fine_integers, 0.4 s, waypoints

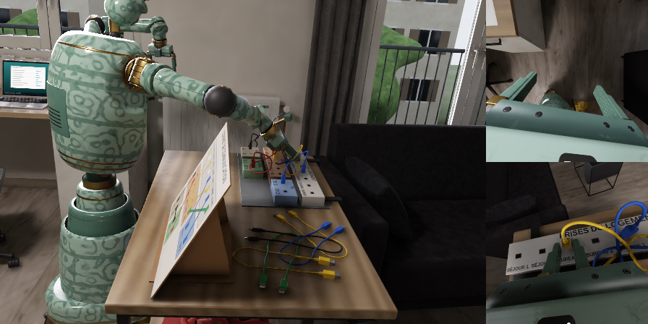R 516 -546 56, 58 -47 -67, -63 -77 0, 24. L 503 344 237, 20 15 -97, 57 -82 -1, 110. Base. Camera -620 -1488 582, 64 68 -36, 75 -66 6
51554,-54600,5587,24887,-8872,11096,2373,50323,34355,23694,-28922,-9103,-3675,11000,0,0,0

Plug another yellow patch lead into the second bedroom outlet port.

49255,-52695,14907,24872,-8885,11089,2373,50299,34352,23699,-28926,-9105,-3673,11000,-8,-19,0
